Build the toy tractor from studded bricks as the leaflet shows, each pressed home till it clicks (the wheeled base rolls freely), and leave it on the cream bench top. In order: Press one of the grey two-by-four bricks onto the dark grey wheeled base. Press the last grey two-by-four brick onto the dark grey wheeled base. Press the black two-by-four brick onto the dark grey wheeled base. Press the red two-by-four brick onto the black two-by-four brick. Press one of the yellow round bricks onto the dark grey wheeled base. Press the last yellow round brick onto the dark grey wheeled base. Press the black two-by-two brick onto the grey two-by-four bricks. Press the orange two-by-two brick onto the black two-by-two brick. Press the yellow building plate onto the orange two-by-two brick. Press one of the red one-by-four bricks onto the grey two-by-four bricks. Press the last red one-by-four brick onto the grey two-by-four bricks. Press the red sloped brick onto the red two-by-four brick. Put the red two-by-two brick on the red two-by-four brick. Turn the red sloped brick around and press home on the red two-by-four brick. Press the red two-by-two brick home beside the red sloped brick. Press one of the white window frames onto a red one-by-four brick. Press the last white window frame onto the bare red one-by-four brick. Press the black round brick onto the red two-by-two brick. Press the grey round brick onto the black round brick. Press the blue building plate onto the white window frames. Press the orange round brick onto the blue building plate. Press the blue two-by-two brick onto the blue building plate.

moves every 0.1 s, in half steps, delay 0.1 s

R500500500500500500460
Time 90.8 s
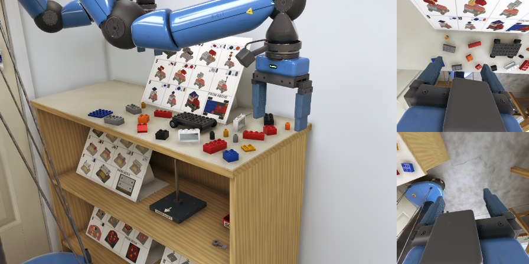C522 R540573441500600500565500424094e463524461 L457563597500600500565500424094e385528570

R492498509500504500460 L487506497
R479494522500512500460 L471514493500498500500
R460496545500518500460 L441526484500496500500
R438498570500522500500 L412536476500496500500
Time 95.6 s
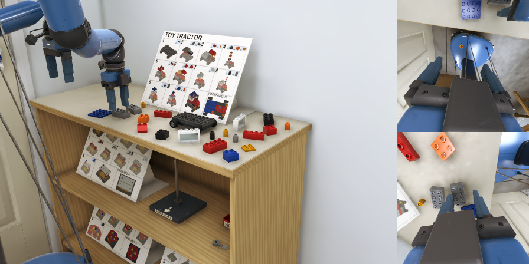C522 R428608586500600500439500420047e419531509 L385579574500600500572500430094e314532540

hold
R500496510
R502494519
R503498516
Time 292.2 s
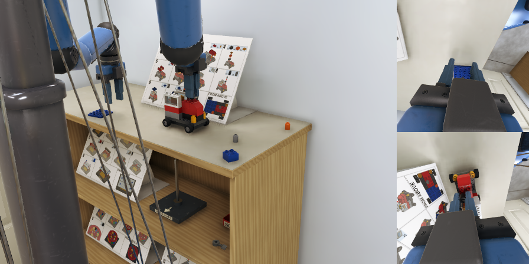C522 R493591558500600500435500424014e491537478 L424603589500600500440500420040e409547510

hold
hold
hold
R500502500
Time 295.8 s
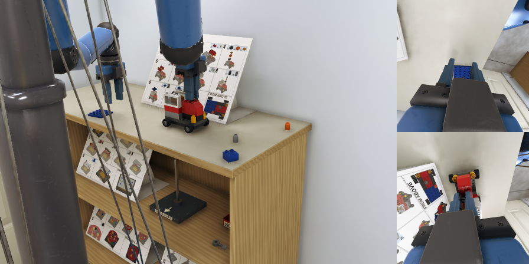C522 R493593558500600500436500423014e491537478 L424603588500600500440500420040e409547510

hold
R499502498500500500510
hold
hold
hold
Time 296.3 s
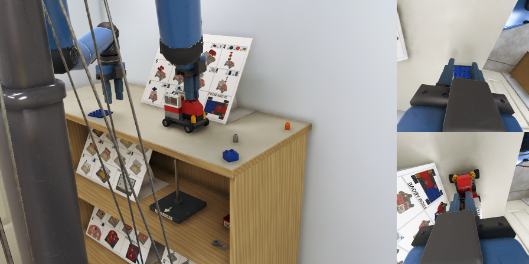C522 R493593558500600501436501423021e491537478 L424603588500600500440500420040e409547510

R500500500
hold
R501488502
R501470502
R504452495500496500500
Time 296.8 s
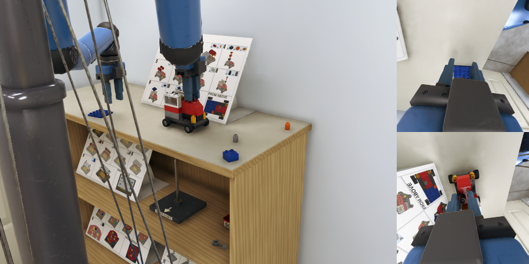C522 R493593558500600500436501423024e491537478 L424602588500600500440500420040e409547510

R511442487500486500500
R528452469500470500507
R553474445500450500500
R572500425497438499500
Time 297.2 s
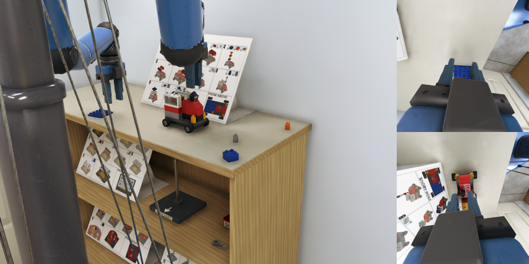C522 R496582555500600501446501416024e492538476 L424603588500600500440500420040e409547510

R578520416497434499500
R578538416500434500500
R574554421500436500500
R564568432499444498500
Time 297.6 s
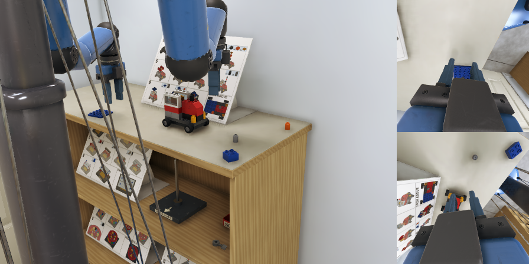C522 R513585538500600501491501400031e495544461 L424602588500600500440500420040e409547510

R552578446499452498500
R536576462499464498500
R518562480499478498500
R508544493500490500500
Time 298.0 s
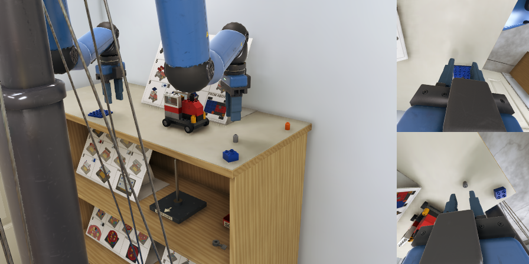C522 R524599526500600500525500403031e495546451 L424602588500600500440500420040e409547510

R501526497500496500500
R500512500
hold
R500500500
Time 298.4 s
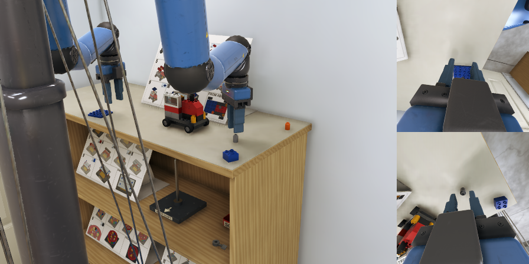C522 R525608525500600500532500405031e495546451 L424603588500600500440500420040e409547510

hold
hold
R500506500
R502514499
R502522499
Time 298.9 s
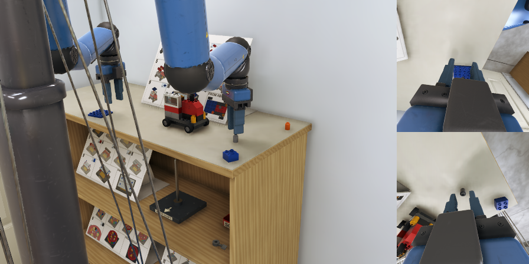C522 R525609525500600500532500405031e495546451 L424603588500600500440500420040e409547510

R499526498
R500522500
R500518500500498500469
R500512500
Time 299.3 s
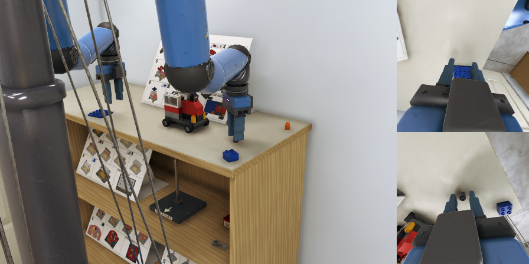C522 R525614524500600500532500405031e495546451 L424603588500600500440500420040e409547510

R500506500500500500500
hold
hold
hold
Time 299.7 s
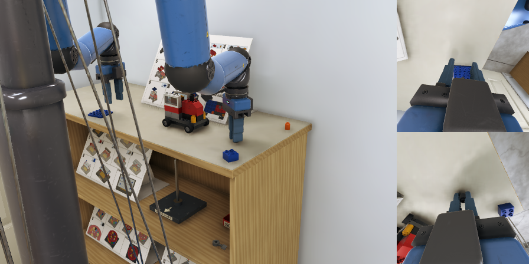C522 R525616525500600500533500406014e496546451 L424603588500600500440500420040e409547510

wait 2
R499480498
R497458499
R495430503500498500500
R492406510500494500500
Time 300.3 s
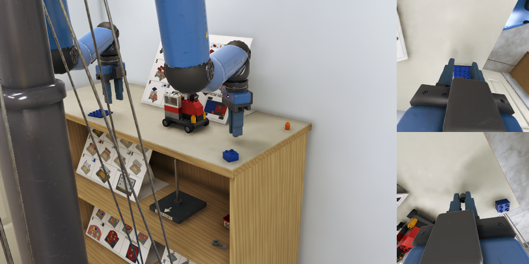C522 R525609525500600500533500406014e495546451 L424603588500600500440500420040e409547510

R476400526498486501500
R457408544498478501500
R442422562500472500500
R433438572500470500500
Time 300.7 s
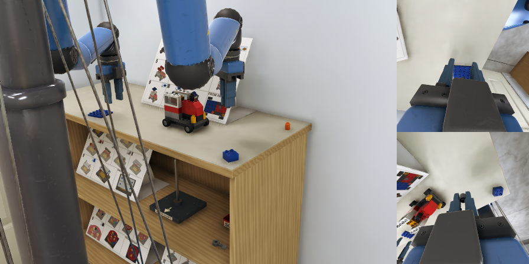C522 R518588532500600501545500411014e496545455 L424602588500600500440500420040e409547510

R427454576498468501500
R422466581498466501500
R425484577501466502500
R434500569503470501500
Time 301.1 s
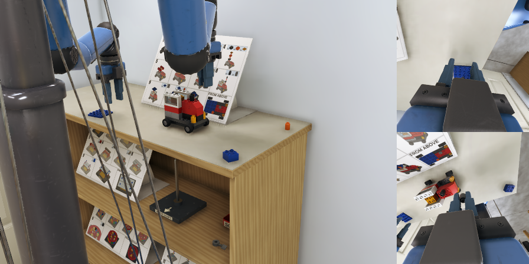C522 R502579549500600499566499424014e494541470 L424603588500600500440500420040e409547510

R454518548501478502500
R474528527500486500500
R490526511502492499500
R498518501
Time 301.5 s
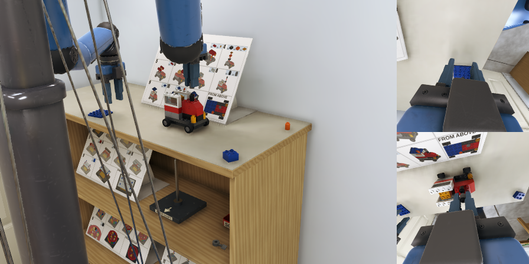C522 R493584558500600499576499435014e491537480 L424603588500600500440500420040e409547510

R502508499501500502500
R500502500
hold
hold
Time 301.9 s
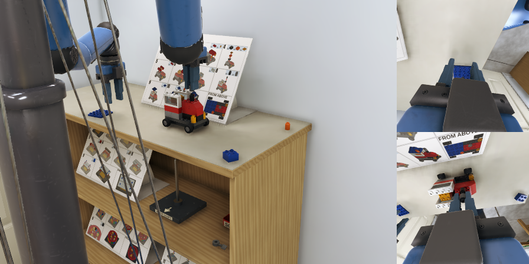C522 R493585558500600500577500436014e491537479 L424602588500600500440500420040e409547510

R500506500
R500510500
R501508497
R500504500
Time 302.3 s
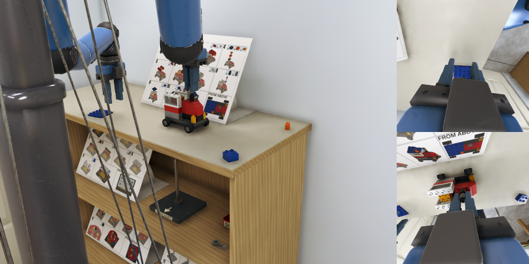C522 R493587559500600500577500436014e491537479 L424603588500600500440500420040e409547510

R500504500
hold
R500502500
R500502500
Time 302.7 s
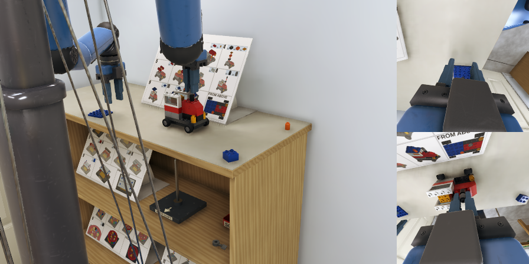C522 R493587558500600500577500436014e491537479 L424603588500600500440500420040e409547510

R500504500
R500504500
R499508498
R499514498
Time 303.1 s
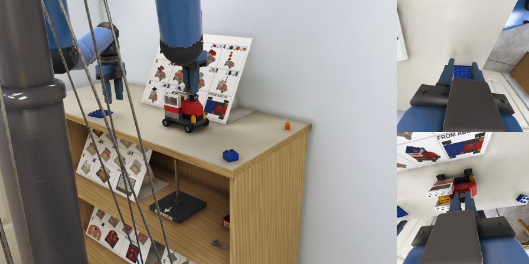C522 R493588559500600500577500436014e491537479 L424602588500600500440500420040e409547510

R502512499
hold
R501506497
R499500498
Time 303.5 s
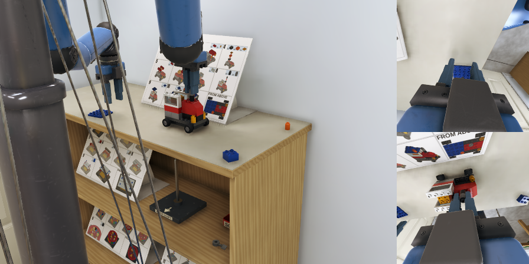C522 R493589559500600500576500436014e491537479 L423602588500600500440500420040e409547510

hold
hold
hold
hold
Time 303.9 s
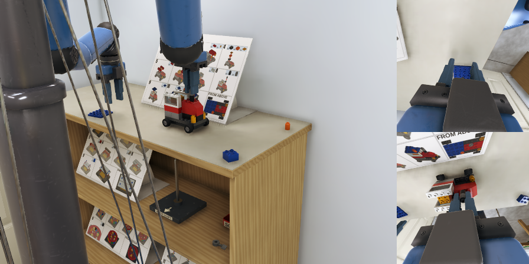C522 R493589559500600500576500436014e491537479 L424603588500600500440500420040e409547510

R502508499
R502516499
R501522497
R501524497
